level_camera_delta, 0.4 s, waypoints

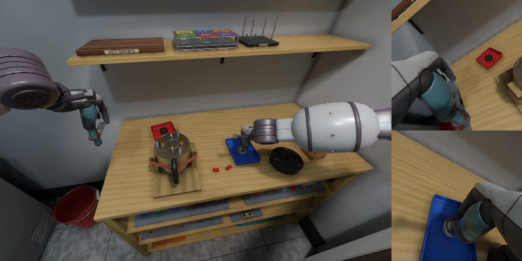R 243 577 520, 1 100 4, 13 -4 99, 1, tips 21 42 153, 24 72 155, 8 54 83. L -319 340 385, -1 100 0, 18 0 -98, 60, tips 22 -3 153, 21 -110 155, 8 -56 79. Base. Head -10 42. Camera 619, 0 67 74, 100 0 0

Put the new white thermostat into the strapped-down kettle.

R462442489501500501499t502520493i503481493m500501496 L500500500501500499485t500477500i501521500m500500500 B500500500 E499500
